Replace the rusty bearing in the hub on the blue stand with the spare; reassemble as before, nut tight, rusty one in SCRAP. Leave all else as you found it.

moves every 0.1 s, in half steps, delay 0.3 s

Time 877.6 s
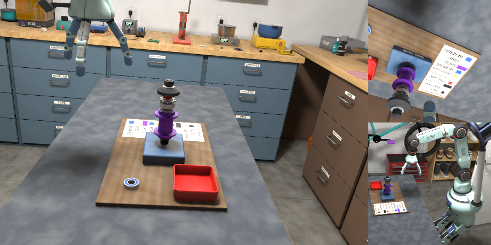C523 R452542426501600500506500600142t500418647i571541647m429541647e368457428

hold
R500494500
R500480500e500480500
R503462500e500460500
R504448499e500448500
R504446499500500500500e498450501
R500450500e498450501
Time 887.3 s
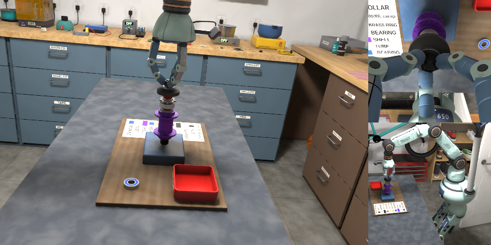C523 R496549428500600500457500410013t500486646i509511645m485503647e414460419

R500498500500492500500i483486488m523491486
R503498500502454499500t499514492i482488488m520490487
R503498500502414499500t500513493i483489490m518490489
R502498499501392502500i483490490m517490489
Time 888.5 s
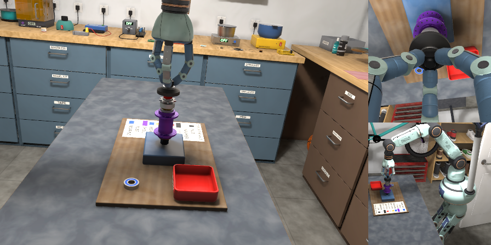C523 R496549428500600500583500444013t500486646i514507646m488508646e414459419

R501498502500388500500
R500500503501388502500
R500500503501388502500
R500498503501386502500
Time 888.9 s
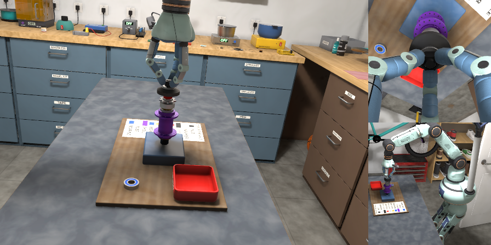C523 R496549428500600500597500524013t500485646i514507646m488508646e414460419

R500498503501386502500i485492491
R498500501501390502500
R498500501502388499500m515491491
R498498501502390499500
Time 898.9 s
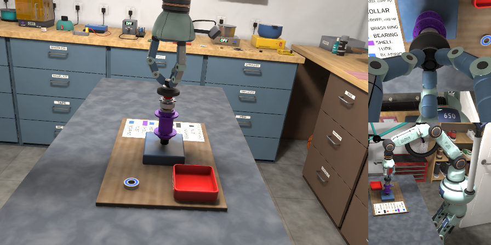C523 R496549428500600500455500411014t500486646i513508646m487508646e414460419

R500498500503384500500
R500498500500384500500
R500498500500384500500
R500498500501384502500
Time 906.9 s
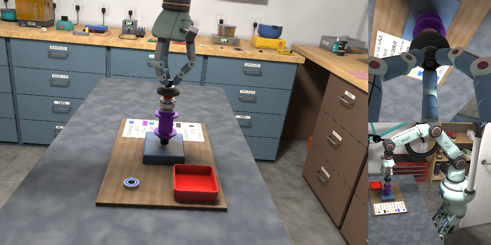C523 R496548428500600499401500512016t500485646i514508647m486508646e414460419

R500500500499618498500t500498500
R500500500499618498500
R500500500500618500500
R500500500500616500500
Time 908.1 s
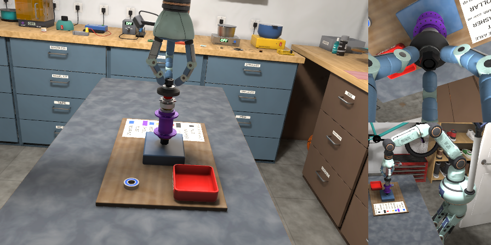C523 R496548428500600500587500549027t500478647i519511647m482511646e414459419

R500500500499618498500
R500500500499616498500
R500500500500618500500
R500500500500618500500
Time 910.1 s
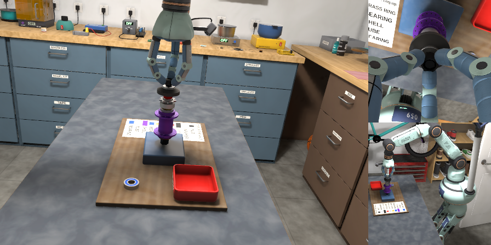C523 R496548428500600500494500400014t500485646i513508647m486508646e414460419

R500498500501382502500
R500498500501384502500
R500498500501382502500
R500498500503384500500
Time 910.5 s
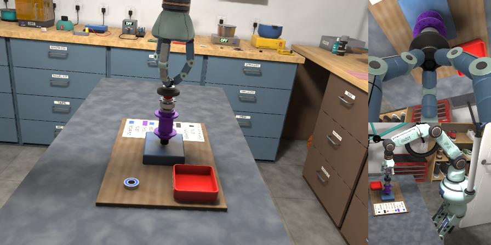C523 R496548428500600500573500431014t500485646i513507646m486507646e414460419

R500498500503384500500
R500498500500382500500
R500498500500382500500
R500498500501384502500
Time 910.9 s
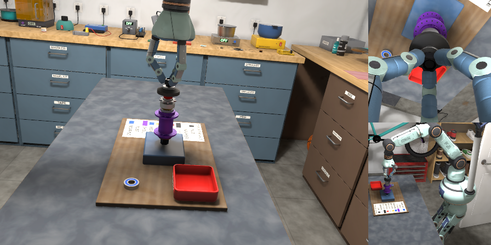C523 R496548428500600500599500510014t500485646i513507646m486507646e414460419

R500498500501384502500
R500498500500382500500
R500498500500382500500
R500498500501382502500
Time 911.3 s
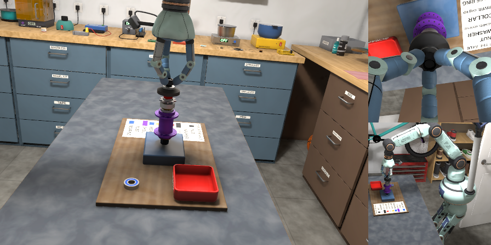C523 R496548428500600500557500582014t500485646i513507646m486507646e414460419

R500498500501384502500
R500498500503386500500t500513493i485491491m516492491
R500498500502384499500
R500498500500384500500
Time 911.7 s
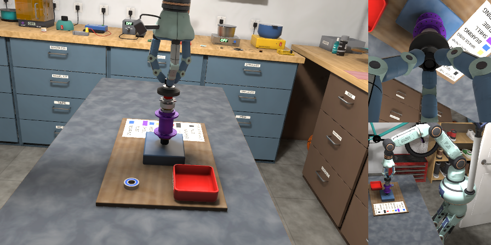C523 R496548428500600500472500596014t500485646i513507646m487507646e414460419

R498498501500390500500t500509495i488493493m512494493
R498498501500430500500t500503499i496497498m504498498
R500498500500480500500t500499500i501501500m499500500
R500498500500542500500t500497500i502502500m497502500
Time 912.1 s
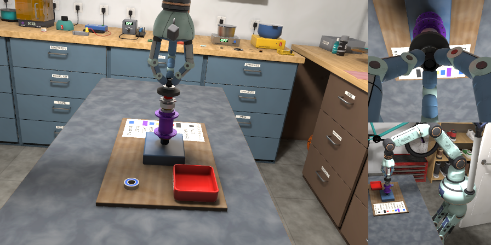C523 R496548428500600500409500541014t500486646i513507646m487508646e414459419

R500500500500590500500t500495500i504503500m496502500
R500500500500612500500
R500500500500616500500i503502500
R500500500497616500500
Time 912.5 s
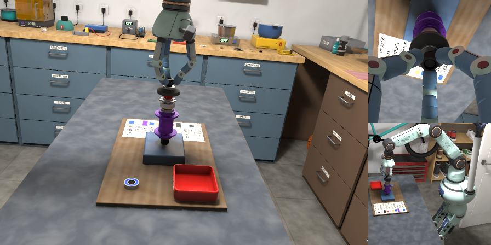C523 R496548428500600500403500525018t500484646i515508647m485509646e414459419

R500500500497620500500t500499500
R500500500500620500500
R500500500500618500500
R500500500499616498500
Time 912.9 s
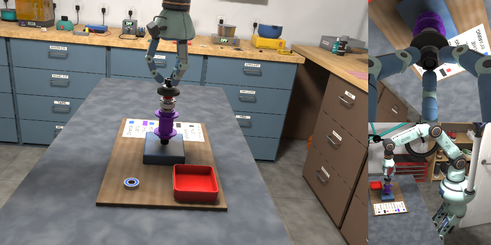C523 R496548428500600500454500589025t500480647i518510647m482510646e414459419

R500500500499618498500
R500500500500616500500
R500500500500616500500
R500500500500616500500
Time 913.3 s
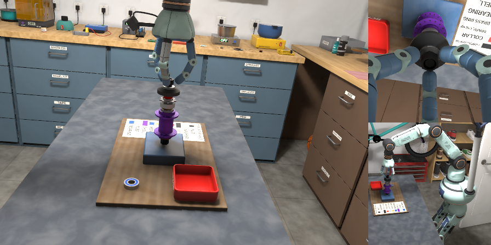C523 R496548428500600500530500596026t500479647i519510647m482510646e414459419

R500500500499618498500
R500500500497618500500
R500500500500618500500
R500500500500618500500
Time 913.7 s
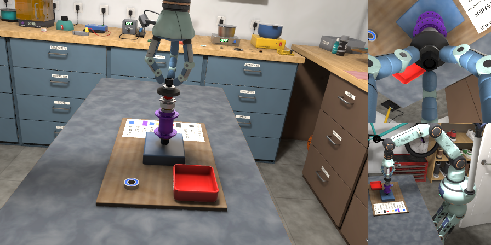C523 R496548428500600500596500529026t500479647i519510647m482510646e414459419

R500500500499618498500
R500500500499618498500
R500500500499618498500
R500500500500616500500
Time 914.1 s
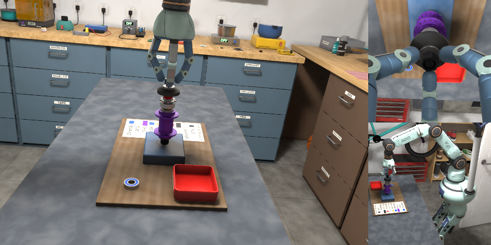C523 R496548428500600500584500446026t500479647i519510647m482510646e414460419

R500500500500618500500t500505500i495498500m504498500
R500500500499618498500
R500500500497610500500t500505500i495497500m504498500
R500500500500568500500t500501500i495497500m501500500
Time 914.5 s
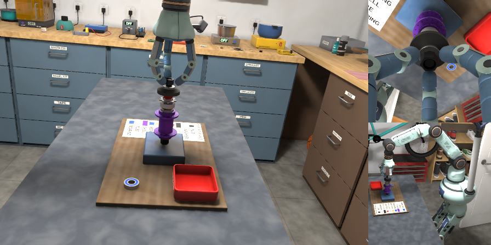C523 R496548428500600500512500401026t500479647i519510647m482510646e414460419

Rt500499500i495497500
R500500500500504500500t500504498i494497497m505497497
Rt500509496i490494493m511493494
Rt500507497i493496495m508495496
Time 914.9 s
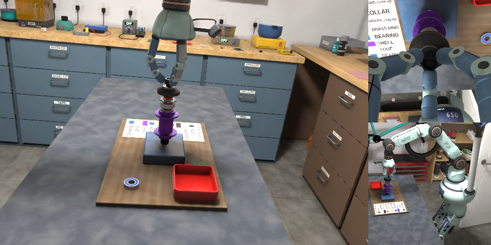C523 R496548428500600500443500418018t500483647i515508647m485509647e414460419

R498500501500492500500t500507497i490494494m510494495
R498498501500452500500t500508497i488493494m511494495
R500498500500408500500
R500498500501386502500t500509496i487493493m511493494
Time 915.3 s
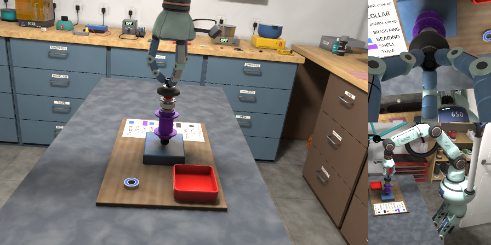C523 R496548428500600500441500419015t500485646i513508646m486508646e414460419

R500498500501382502500t500510495i486492492m513492493
R500500500503384500500t500511494i484491490m515491491
R498498501503384500500t500512494
R500498500500384500500m516491491
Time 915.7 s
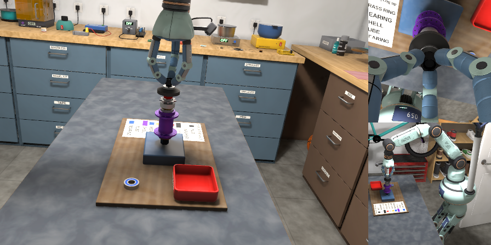C523 R496548428500600500494500400014t500485646i513507647m487508646e414460419

R500498500500382500500
R499498498501382502500
R499498498501384502500
R500498500501382502500
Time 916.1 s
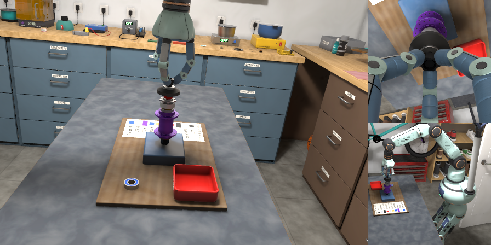C523 R496548428500600500572500431014t500485646i512507646m487508646e414460419

R500498500500382500500
R500498500502382499500
R500498500501382502500
R500498500501382502500
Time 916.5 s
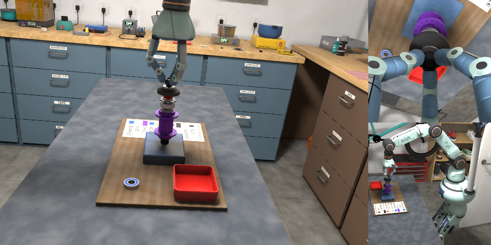C523 R496548428500600500600500500014t500485646i513507646m487508646e414460419

R500498500501382502500
R500498500501382502500
R500498500500382500500
R500498500500382500500
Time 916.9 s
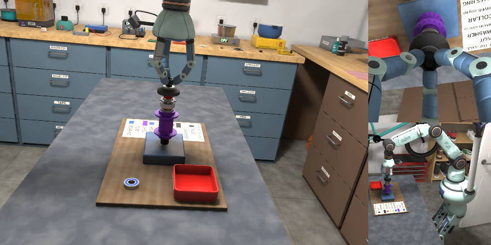C523 R496548428500600500555500583014t500485646i513507646m487508646e414459419

R500498500501384502500
R500498500501384502500
R500498500503382500500
R500496500502382499500
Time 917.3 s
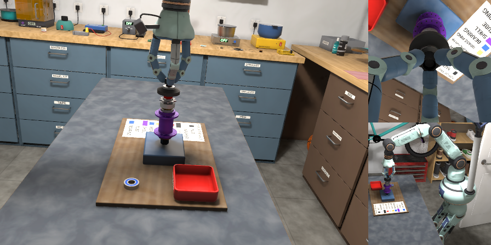C523 R496548428500600500471500596014t500485646i513507646m487508646e414459419

R500494500500392500500
R500494500500432500500i484492491m516492491
R500498500500474500500
Rt500510495i487494493m513493493
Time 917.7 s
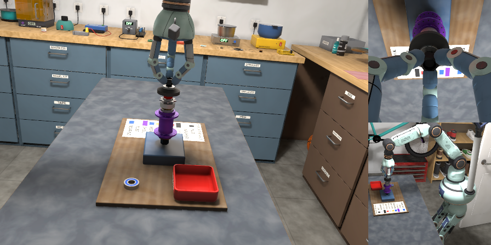C523 R496548428500600500408500540014t500485646i513507646m487508646e414459419

Rt501508496i489496494m510494494
R500498500
R498482501
R496468501500502500500t501508496
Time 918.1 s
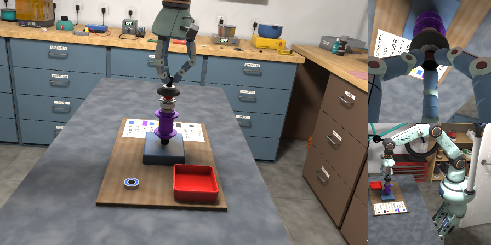C523 R496547428500600500400500509014t500485646i513507646m488509646e413459419

R479470506500514500500
R456480511500528500500
R429494519500546500500
R408510524500562500500
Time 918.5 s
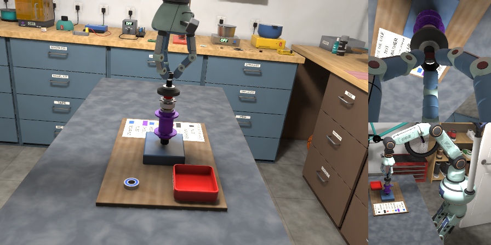C523 R496544428500600500401500510014t500485646i513508646m487509646e412458419

R411538522498564501500t501508496i488495494m512493494
R428564517498558501500t501509496i486494493m513492493
R456590511501546502500t501511495i485493492m515491492
R479604506501532502500t501511494i484493491m516490491
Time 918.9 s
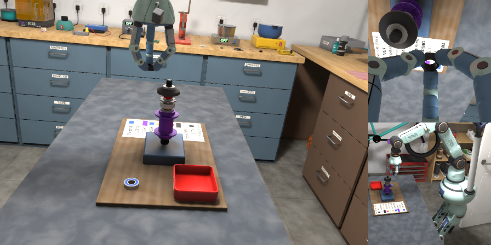C523 R482542432501600500409501541014t500485646i513508646m487509646e401450419

R491614502500526500500t501511494
R497614500500524500500t501511495
R497610500500522500500
R500600500500520500500
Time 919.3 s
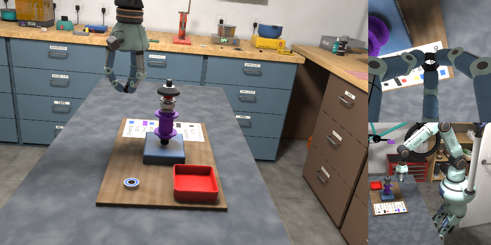C523 R471560434500600500429500570014t500486646i513508646m488509646e401449421

R500576500500516500500
R500550500500510497500
R500534500t501509495i486495493m513492492
R499526498t501505497i491497496m508495496
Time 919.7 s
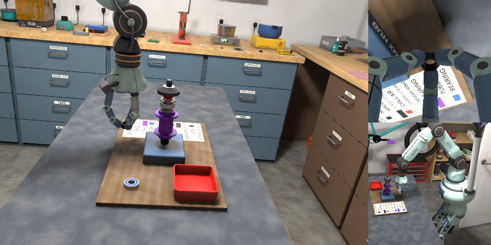C523 R470584434499600500442500581014t500486646i513508646m488509646e412459423

R500514500500500500500t500502499i497499499m503498499
Rt500499500i501500500m499500500
Rt500497500i503501500m498501500
Rt500495500i504502500m496502500
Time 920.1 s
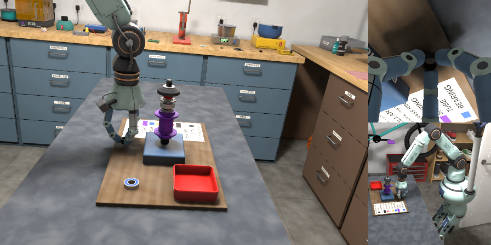C523 R470593434500600500445500584014t500486646i513508646m487509646e417463424

Rt500493501i506504500m494503500
Rt500495501i504503500m495502500
hold
R500496500500502500500m499500500
